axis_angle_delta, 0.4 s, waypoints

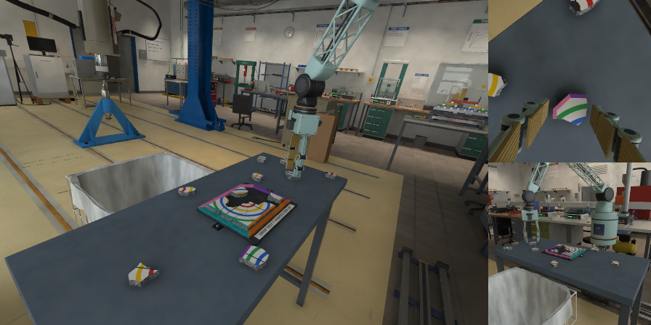R 775 -291 895, 0 0 -100, -74 67 0, 73. Camera 423 563 1258, 54 -75 -37, -78 -62 9

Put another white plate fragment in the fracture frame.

position: 0.0 0.0 -0.9; rotation: -0.01 -0.99 0.13 0.1; gripper: 3.3
